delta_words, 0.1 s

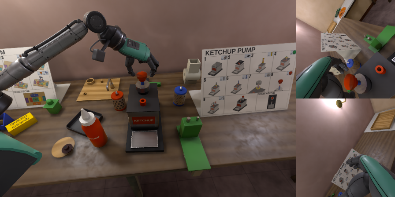R 386 -65 164, -59 37 72, 81 26 53, 96, tips 15 -12 123, 21 106 124, 4 106 125, -13 107 122, -28 104 102. L -34 289 431, 4 97 26, -100 4 2, 55, tips 15 -12 124, 24 -82 125, 6 -82 125, -10 -40 65, -21 -39 59. Base. Head 22 39. Camera 519, -3 70 71, 100 4 0

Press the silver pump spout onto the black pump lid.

R right 0 L left 11 up 19 away 5 close 3t500499500i500501500m500500501r500500501l501500501 B500500500
